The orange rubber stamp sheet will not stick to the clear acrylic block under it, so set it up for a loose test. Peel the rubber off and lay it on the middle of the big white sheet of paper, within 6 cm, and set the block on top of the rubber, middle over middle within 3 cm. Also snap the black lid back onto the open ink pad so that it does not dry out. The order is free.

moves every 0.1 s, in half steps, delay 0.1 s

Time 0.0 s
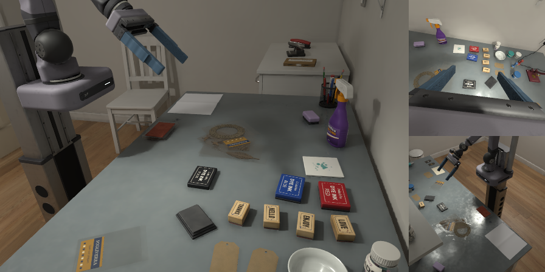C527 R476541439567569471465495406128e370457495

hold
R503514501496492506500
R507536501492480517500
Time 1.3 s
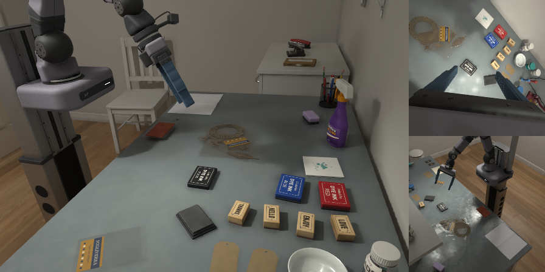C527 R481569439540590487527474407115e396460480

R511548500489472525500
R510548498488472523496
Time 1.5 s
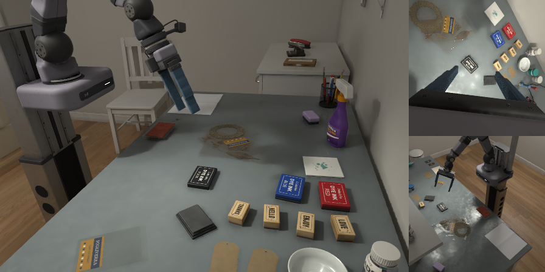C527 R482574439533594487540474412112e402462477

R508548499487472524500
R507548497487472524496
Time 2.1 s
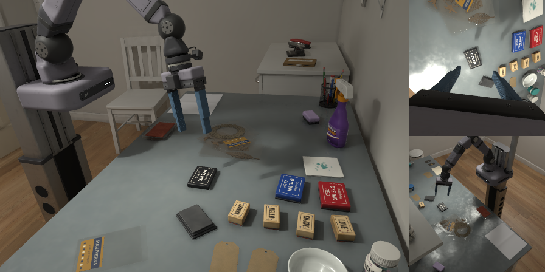C527 R485592438510597480575479437096e422474473

R509550496485472524500
R509552496485472524500
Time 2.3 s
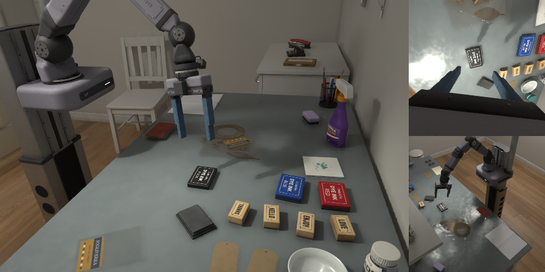C527 R486596438505597477581483444096e425477473

R509554496485472524500
R507554497484472523500
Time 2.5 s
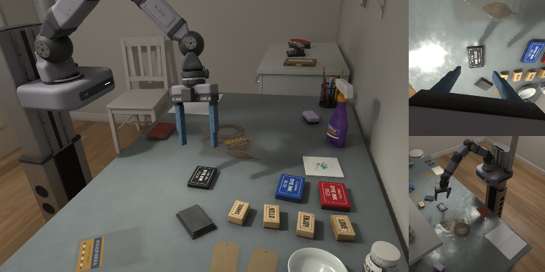C527 R487602437498596471588488454096e431482474

R506556495484472523500
R506558495485474520500
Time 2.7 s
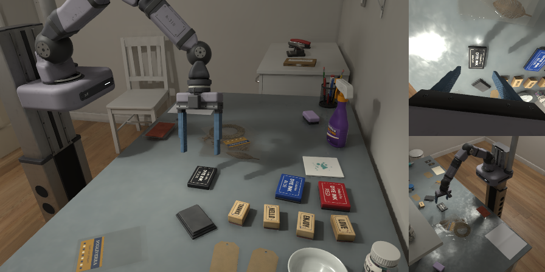C527 R487608437493593465593494464096e436488475

R505546496489482514500
R502524499
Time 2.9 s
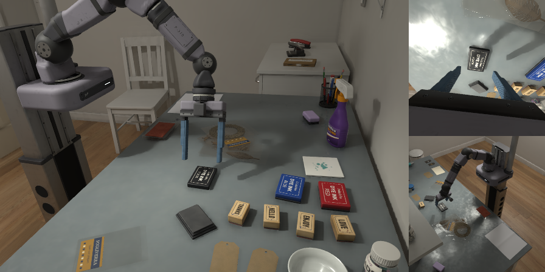C527 R488614436489591460596499473096e441495476

R500506500
hold
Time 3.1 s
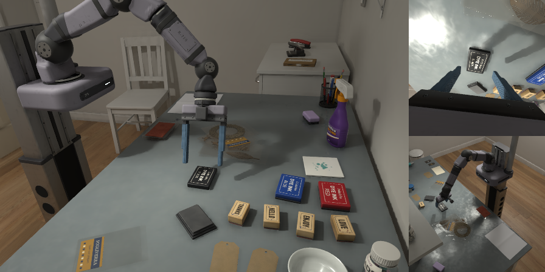C527 R488616436489590458597500475096e442498477

hold
hold
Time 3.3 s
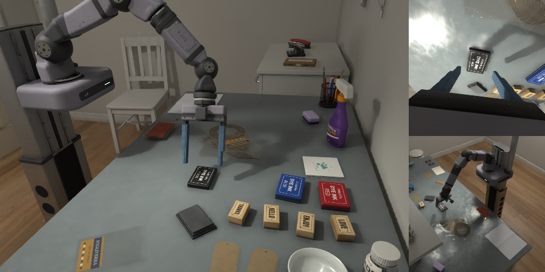C527 R488616436489590458597500475096e442498477

R497520497500506500500
R495540494500510500500
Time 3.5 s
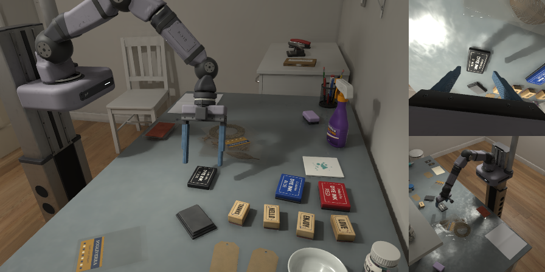C527 R488616436489590458597500474096e442498477

R497546493500510500500
R498540496500506500500
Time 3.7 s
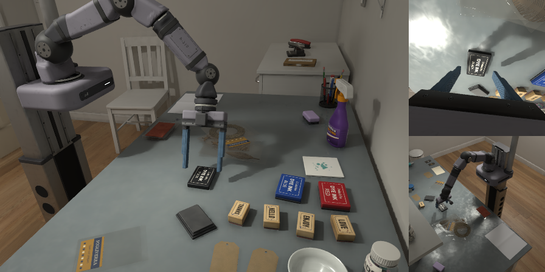C527 R487621435487590459595500470096e444501476

R498532501
R500524500
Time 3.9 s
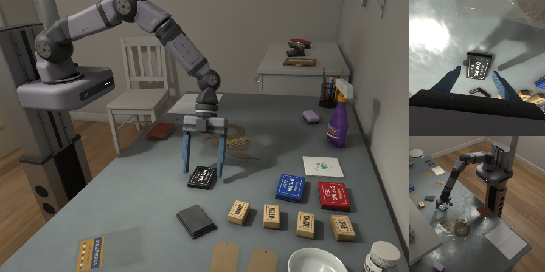C527 R487626435486590459595500468096e445505475

hold
R500504500
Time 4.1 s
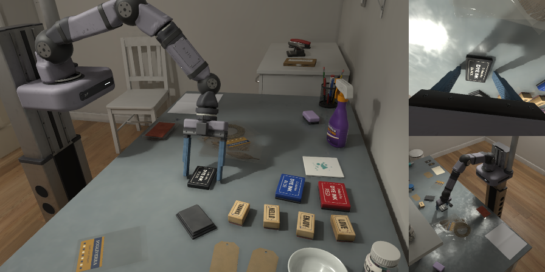C527 R487628435486590459595500468096e446507475

hold
R500500500500500500460
R500500500500500500460
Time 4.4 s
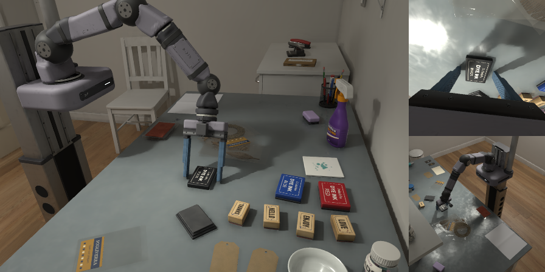C527 R487628435486590459595500468096e446507475

R500500500500500500460
R500500500500500500486
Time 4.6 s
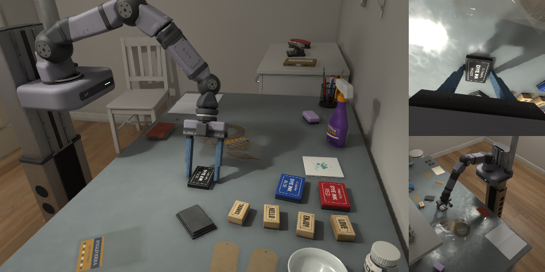C527 R487628435486590459595500468067e446507475

hold
hold
R500476489500494500500
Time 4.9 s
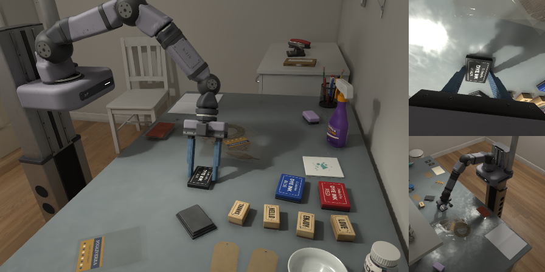C527 R487628435486590459595500468067e446507475

R498454472500484500500
R495456445500470500500
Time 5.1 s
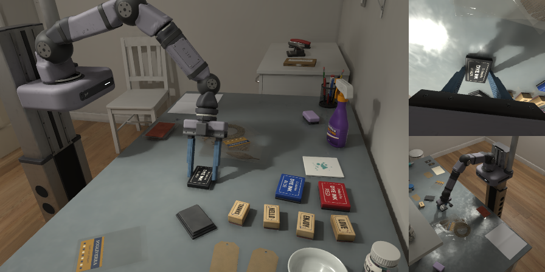C527 R487626434487590459595500470067e446506475

R491470421500460500500
R489480408500456500500
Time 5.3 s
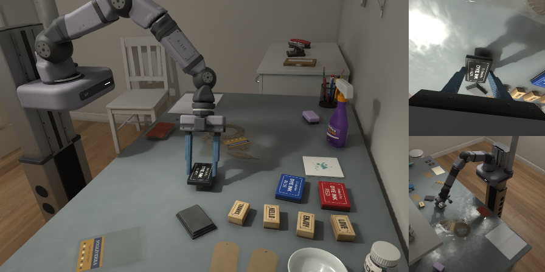C527 R486620427494590458599500485067e441498470

R490486406498454501500
R490490406498454501500
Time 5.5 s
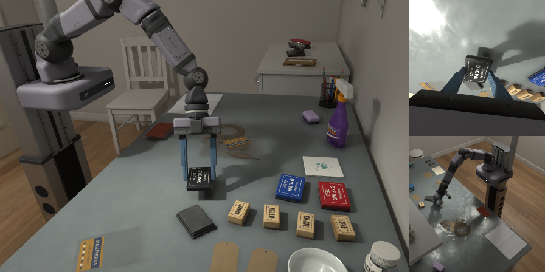C527 R486619419499590457600500498067e439497467

R489494408500454500500
R490496415500456500500
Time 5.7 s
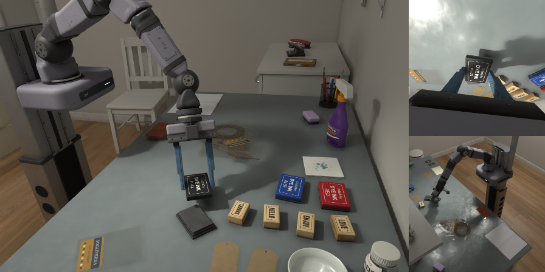C527 R485618409506590458599500515067e436495461

R493498426498462501500
R494504443498470501500
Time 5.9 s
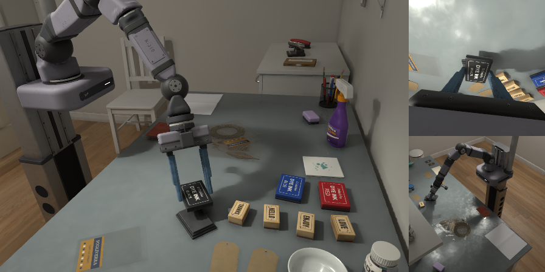C527 R483617399514591460595500532067e432495455

R496508458499478498500
R498512477500488500500
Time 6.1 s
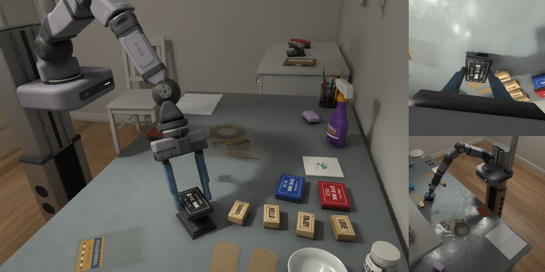C527 R483618393518590461590500543067e429496451

R501512493
R500510500
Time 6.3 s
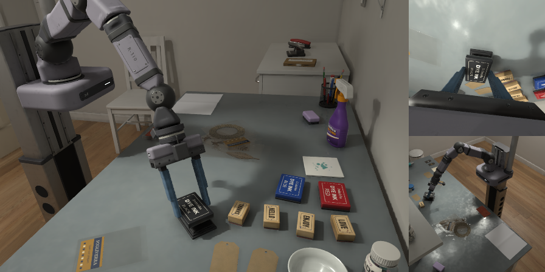C527 R482619390521590463588500548067e429497448

R501508502
R498506501
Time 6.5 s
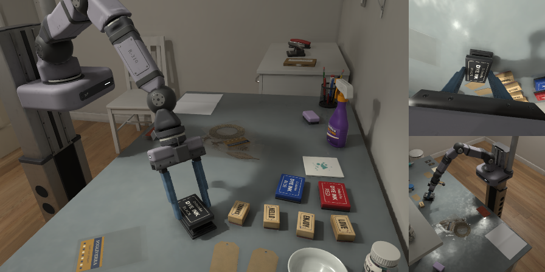C527 R483620390520590462588500548067e429498448

R500504500
hold
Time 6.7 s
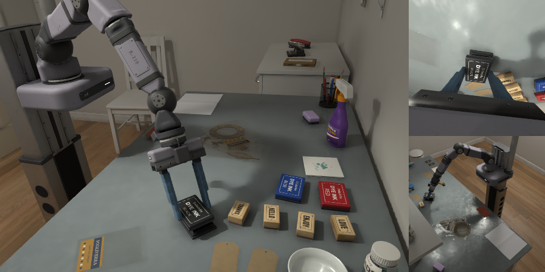C527 R482621390520590462588500548067e429499448

hold
hold
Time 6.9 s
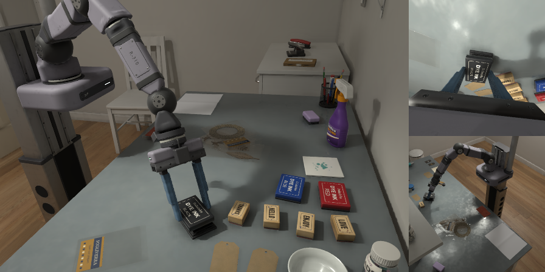C527 R482621390520590462588500548067e429499448

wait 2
R501506506492500501500
R505512511486500502500
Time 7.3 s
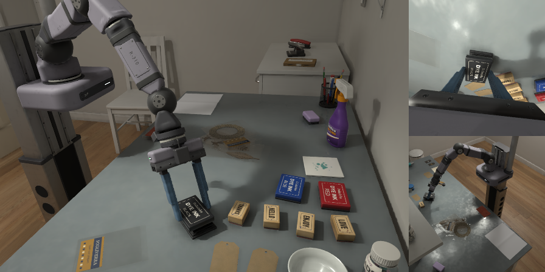C527 R482621390520590462588501547067e429499448

R507512510486500502500
R506508504490500502500
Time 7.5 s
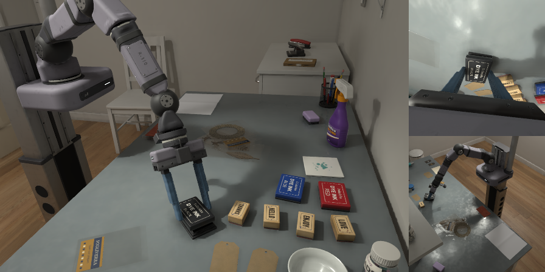C527 R483623391519588457588504548067e431499450

R503506501494500501500
R501504497
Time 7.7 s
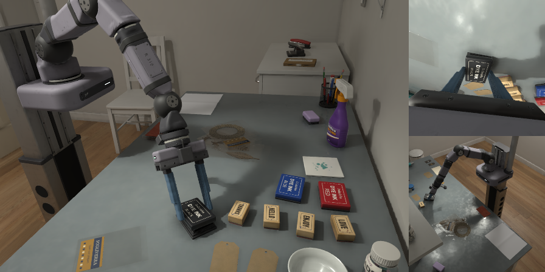C527 R483624391518587454588507547067e432500451

R500504496502500499500
R499504492
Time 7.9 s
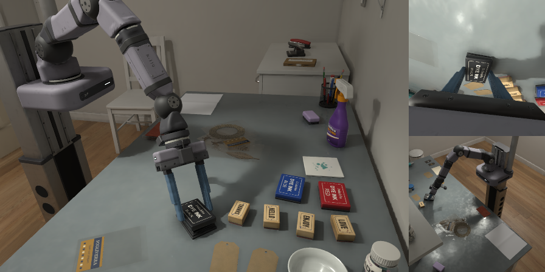C527 R484624391519586453588507547067e433501451

R497506493508500499500
R498506496513500499500
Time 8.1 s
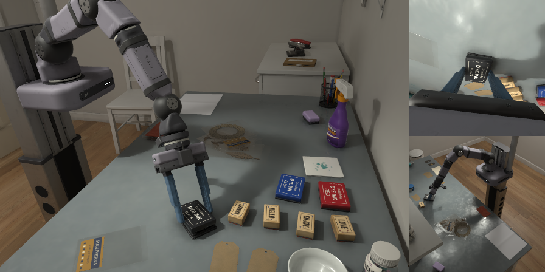C527 R483625390519587455588506547067e433502450

R501508497513498499500
R501510497510498498500
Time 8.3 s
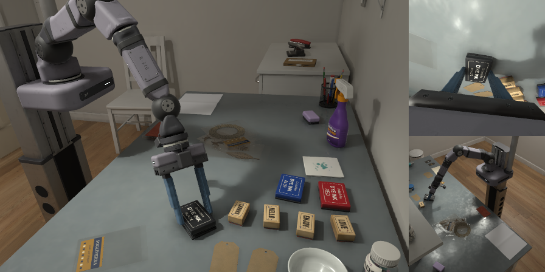C527 R483625390519589459588503548067e432502449

R499506498505500498500
R500502500
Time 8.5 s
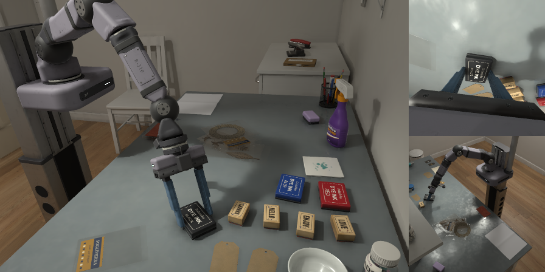C527 R483626390521590462588500548067e431503447

hold
hold
R500508500
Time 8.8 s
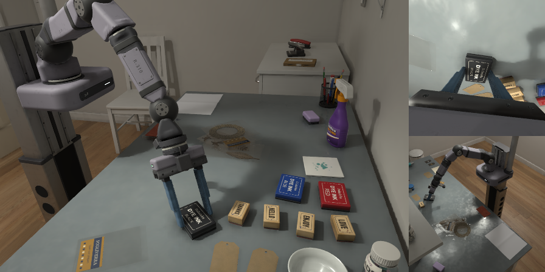C527 R483626390521590462588500548067e431503447

R500514500
R500518500
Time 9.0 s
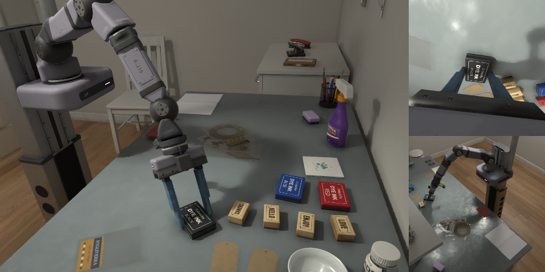C527 R483626390521590462588500548067e431503447

R500520500
R500520500
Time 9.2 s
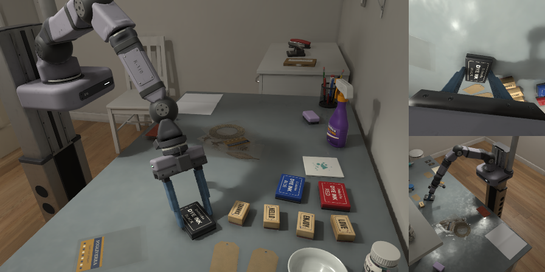C527 R483627390521590462588500548067e431503447

hold
hold
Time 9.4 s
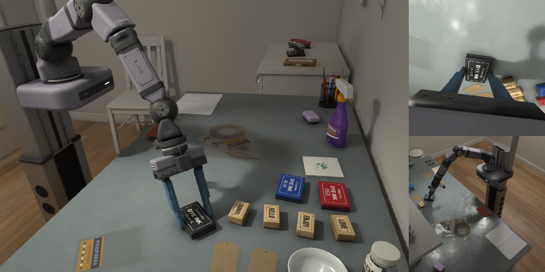C527 R483627390521590462588500548067e431503447

R500510500
R500500500
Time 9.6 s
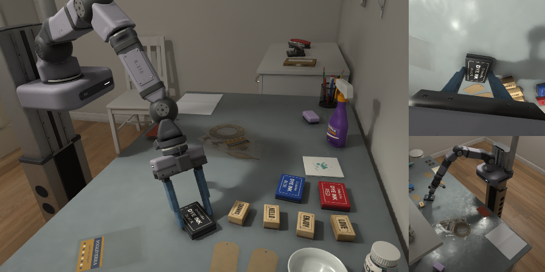C527 R483627390521590462588500548067e431503447

R500492500
R498488501
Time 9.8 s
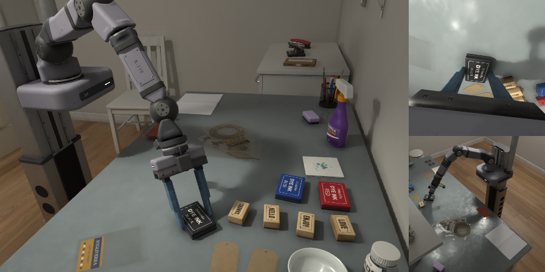C527 R483626390521590462588500548067e431503447

R500488500
hold
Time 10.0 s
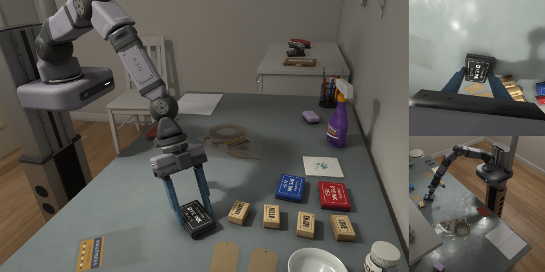C527 R483625390521590462588500548067e431502447

hold
hold
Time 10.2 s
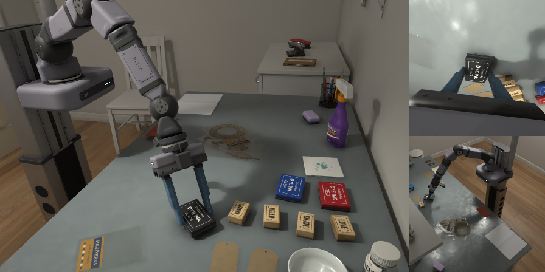C527 R483625390521590462588500548067e430502447

hold
R500506500
R500512500
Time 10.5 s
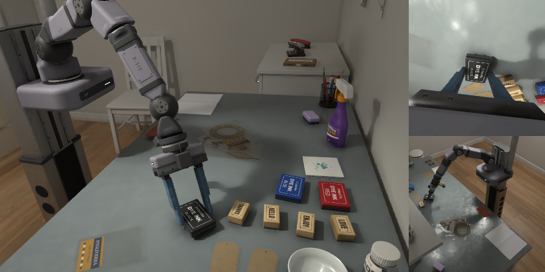C527 R483625390521590462588500548067e430502447

R500510500
R500504500500500500516
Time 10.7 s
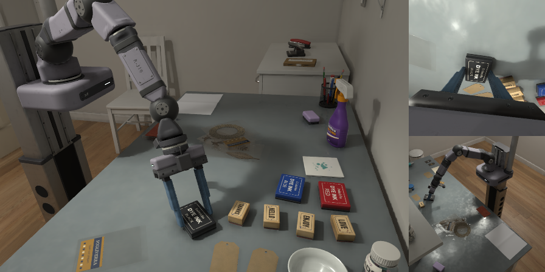C527 R483626390520590462588500548067e431503447

hold
hold
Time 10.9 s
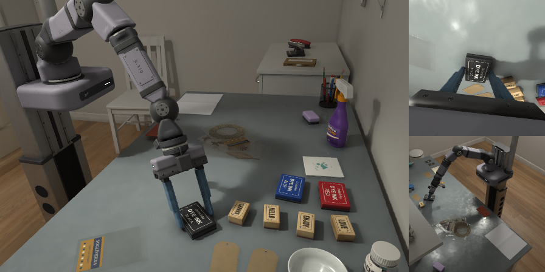C527 R483627390521590462588500548083e431503447

hold
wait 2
R500496500
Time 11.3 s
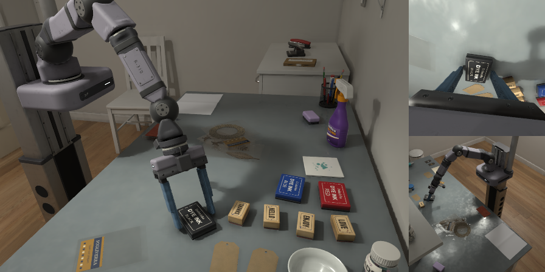C527 R483627390520590462588500548083e431503447

R500484500e500486500
R500470500e500470500
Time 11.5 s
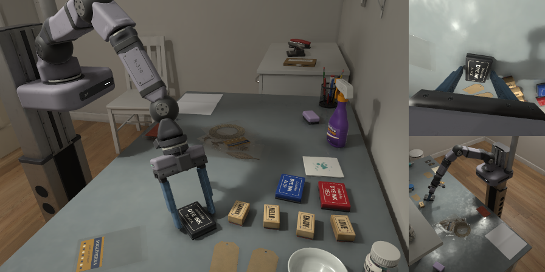C527 R483626390520590462588500548083e431503447

R500456500e500458500
R500450500e498452501
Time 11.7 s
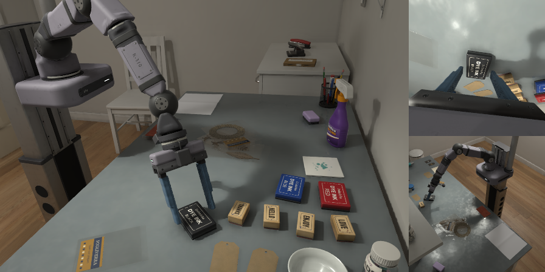C527 R483622390521590462588500548083e431499447

R500452500e498454501
R498462501e500462500
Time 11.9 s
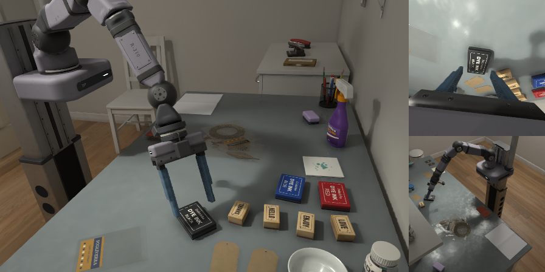C527 R484616390521590462588500548083e431494447

R499466498e499464498
R500462500e500462500
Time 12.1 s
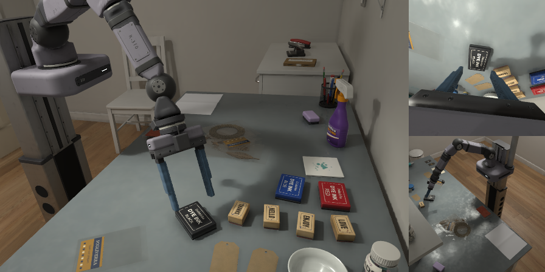C527 R483612390520590462588500548083e430490447

R500462500e500462500
R500470500e502468499
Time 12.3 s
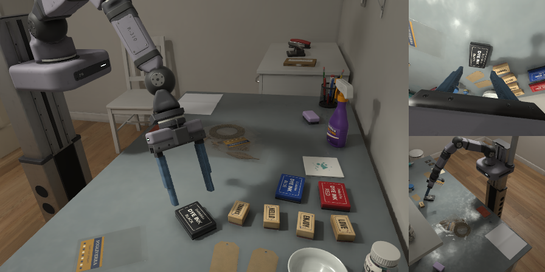C527 R483607390521590462588500548083e430485447

R500482500e503478497
hold
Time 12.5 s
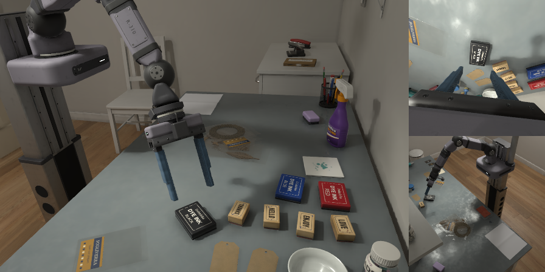C527 R483604390521590462588500548083e431482447

hold
hold
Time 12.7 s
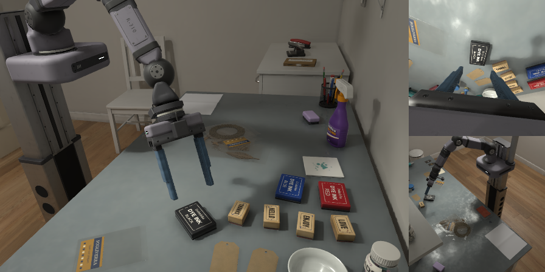C527 R483604390520590462588500548083e431481447

hold
hold
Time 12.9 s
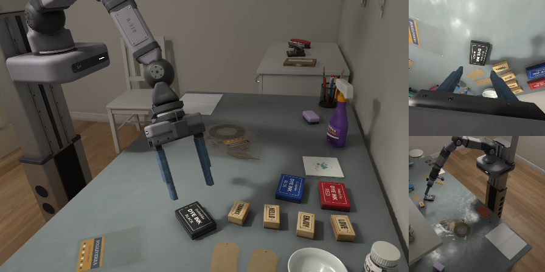C527 R483604390520590462588500548083e431481447

R531502515504502494500
R564504530509506487500
